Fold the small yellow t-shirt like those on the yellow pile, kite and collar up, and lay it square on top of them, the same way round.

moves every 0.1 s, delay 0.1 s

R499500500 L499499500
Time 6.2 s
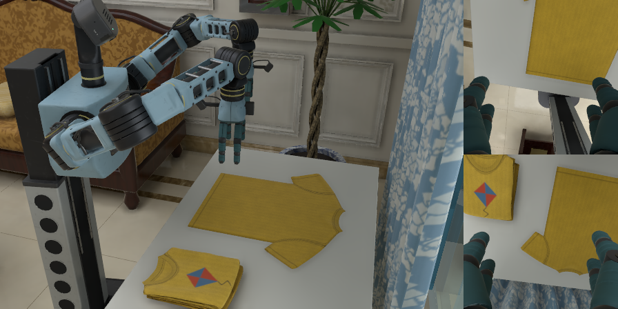C528 R506638516500600500510500599112t519434631i519566631m481566631r481434631e454597461 L513639596500600500490500401112t519566631i519434631m481434631r481566631e465598655

B503503498
B511510493
B521520486
B531530480
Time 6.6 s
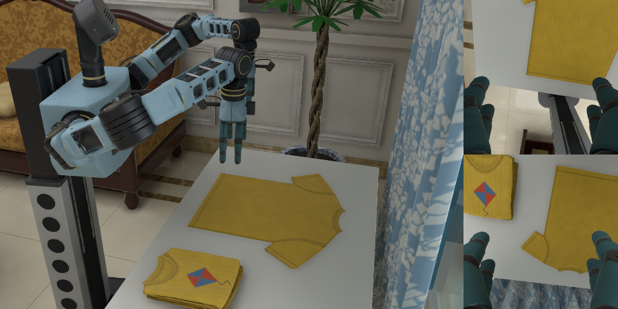C528 R507638516500600501512499599112t519434631i519566631m481566631r481434631e455597462 L515638596500600500488500401112t519566631i519434631m481434631r481566631e468598656

B539537475
B544540472
B545541471
B543540472
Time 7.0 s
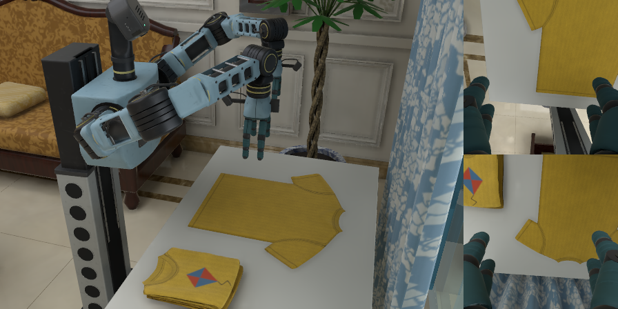C528 R524638522500600500519500598112t519434631i519566631m481566631r481434631e465597471 L538639602499600500481500402112t519566631i519434631m481434631r481566631e492598663

B538536475
B531529480
L496499499 B521520486
B511510493
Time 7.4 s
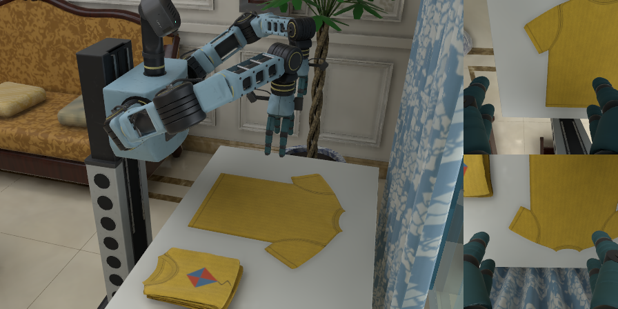C528 R539638526499600500526500597112t519434631i519566631m481566631r481434631e477597480 L559639605499600500474500403112t519566631i519434631m481434631r481566631e520598670

hold
hold
R498499499
hold
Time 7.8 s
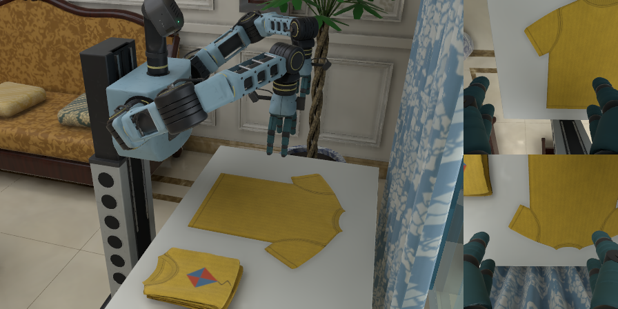C528 R538638525500600500527500596112t519434631i519566631m481566631r481434631e478597480 L558638604500600500473500404112t519566631i519434631m481434631r481566631e522597670

hold
hold
hold
hold
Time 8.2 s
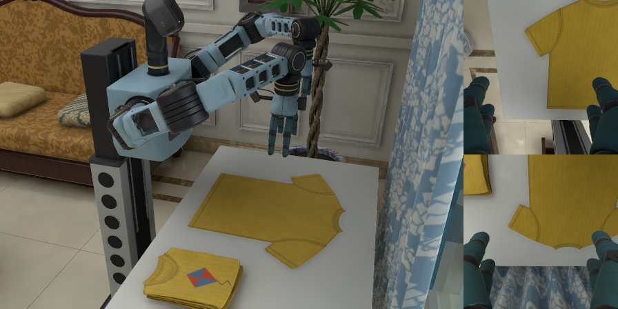C528 R539638526500600500526500596112t519434631i519566631m481566631r481434631e478597480 L559639604500600500474500404112t519566631i519434631m481434631r481566631e522598670

hold
hold
R499501499500498500500t500502500i500498500m500498500r500502500 L497501498t500498500i500502500m500502500r500497500
R499502497500496500500t500512500i500488500m500488500r500512500 L493502496t500488500i500512500m500512500r500488500
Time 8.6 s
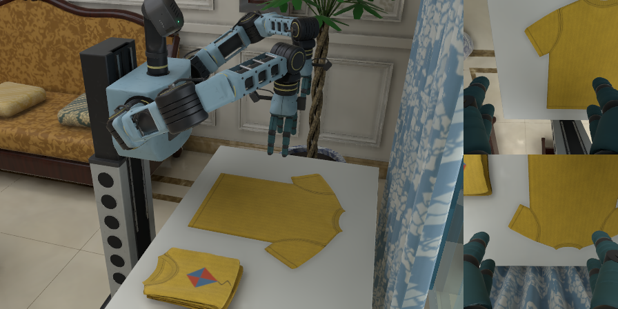C528 R539638526500600500526500597112t519434631i519565631m481565631r481435631e478597480 L559639604500600500474500404112t519566631i519434631m481434631r481566631e522598670

R499503495500492500500 L488503492t500488500r500488500
R500504494500490500500t500511500i500489500m500489500r500511500 L485504489t500489500i500511500m500511500r500489500
R500505492500487500500t500511499i500490499m500490499r500510499 L482506487t500489500i500511500m500511500r500489500
R501507491500484500500t500511500i500489500m500489500r500511500 L479508485t500489500i500511500m500511500r500489500
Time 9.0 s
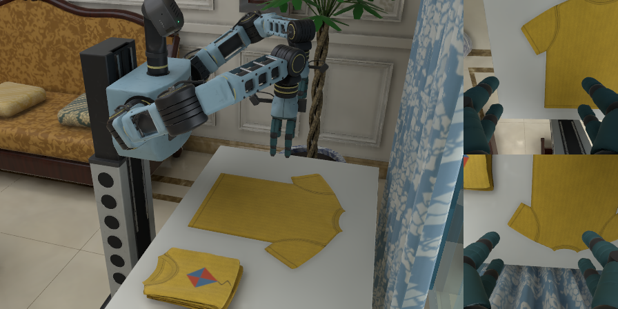C528 R539639524500600500517500598091t519447631i519554632m481554632r481446632e478598479 L555640601500600500473500404091t519553631i519446631m481446631r481554631e522597669

R501509489500481500500t500511500i500489500m500489500r500511500 L475509482t500489500i500511500m500511500r500489500
R501510489500479500500t500512500i500488500m500488500r500512500 L473510480t500489500i500511500m500511500r500489500
R501510488500478499500t500512500i500489500m500489500r500511500 L472511479t500489500i500511500m500511500r500489500
R500511488500478499500t500512500i500489500m500489500r500511500 L472511479t500489500i500511500m500511500r500489500
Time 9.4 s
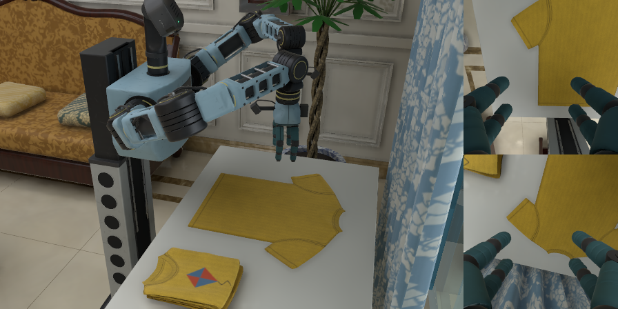C528 R540643520499600501492499600061t519463631i519540631m481540631r481460631e478601477 L546644594500600500474500404062t519538631i519460631m481460631r481540631e523597666

R501511488500478500500t500512500i500488500m500488500r500512500 L472512479t500488500i500511500m500511500r500489500e502494487
R501511489500477500500t500505500i500488500m500488500r500512500 L472512479t500490500i500512500m500512500r500488500
R501511489500477500500t500505500i500495500m500495500r500505500 L473512480t500494500i500506500m500506500r500495500
R501511489499477499500t500503500i500494500m500494500r500506500 L473512480t500497500i500506500m500506500r500494500
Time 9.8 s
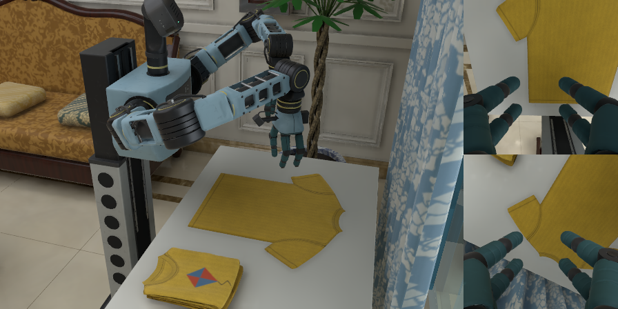C528 R540647516499600501465499594039t519473631i519528632m481528632r481472632e477604475 L537648587500600501474501404038t519526631i519472632m481472632r481528632e524594662

R501512490499478499500t500507499i500491498m500491498r500509498 L474512481t500496499i500504499m500504499r500496499
R501512490500478500500t500501499i500498499m500498499r500502499 L474512481t500492498i500511497m500511497r500489497
R501512490500478500500t500501500i500499500m500499500r500501500 L475512481t500499500i500502500m500502500r500498500
R500512491500477500500t500498500 L475513481t500502500
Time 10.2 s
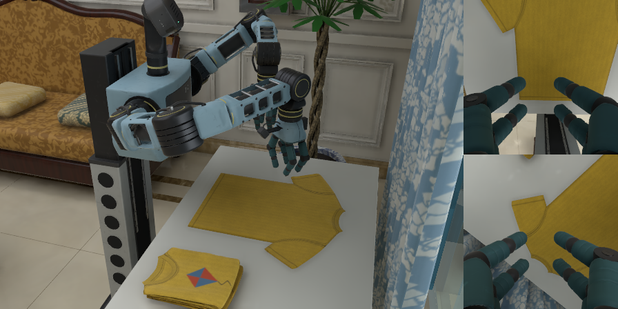C528 R541651513500600500444499583030t519477631i519523631m481523631r481477631e476607473 L529652581500600501474501404027t519521630i519478630m481478630r481522630e525594657

R500512491499477500500 L476513482t500504501i500497501m500497501r500503501
R500512491500477500500 L476513482
R501513491500478500500 L477513482
R501513492500478499500e498504497 L477513482
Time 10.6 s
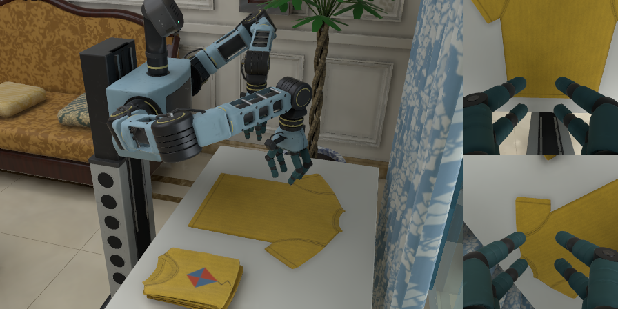C528 R542655509499600500422499562033t519475631i519524631m481524631r481476631e476610471 L521657573500600501474501404032t519524631i519476631m481476631r481524631e526592648

R501513492500478499500 L478513483
R501513493500477499500 L478513484e500497478
R500513493500477500500 L478514484499501500500e499497477
R501514493499478500500 L478514484
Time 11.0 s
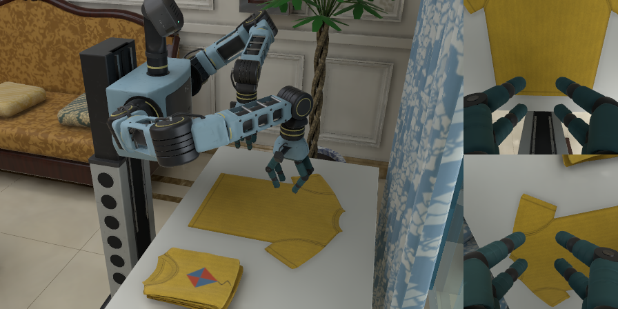C528 R542660506500600501409500542033t519475631i519524631m481524631r481476631e475611470 L514661568500600501473501404032t519524631i519476631m481476631r481524631e526592642

R501514493499478500500 L479514484
R501514493500478500500 L480514484
R500514494500477500500 L480514485
R500514494500477499500 L480514485
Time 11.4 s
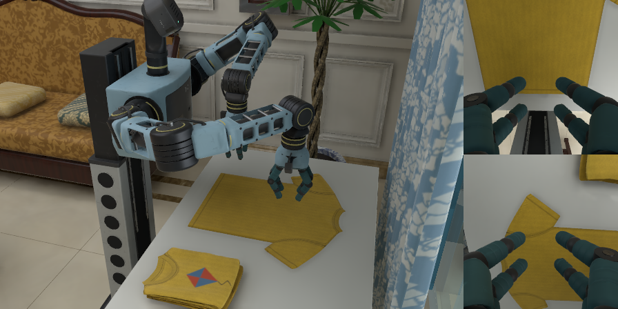C528 R543665504499600500401499517033t519475631i519524631m481524631r481476631e475614469 L508666562500600500473500404032t519524631i519476631m481476631r481524631e526591634

R500515494500478499500 L481514485
R501514495500478499500 L482514485
R501515495500478500500 L482514486
R501515495499477500500 L482515486
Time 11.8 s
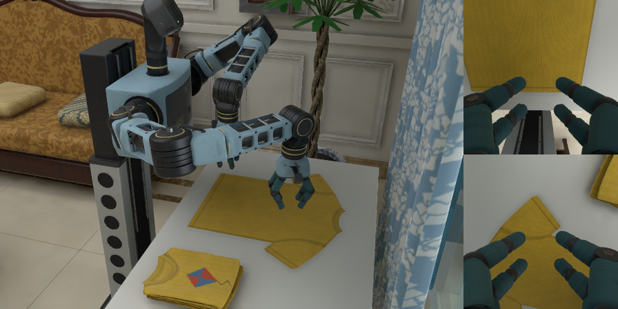C528 R543670501500600501400500490033t519475631i519524631m481524631r481476631e474617468 L501671556500600500473500404032t519524631i519476631m481476631r481524631e525592626

R500515495499477500500 L483515486
R500515496500477500500 L483515486
R500515496500478500500 L484515487
R500516497500478500500 L484515487
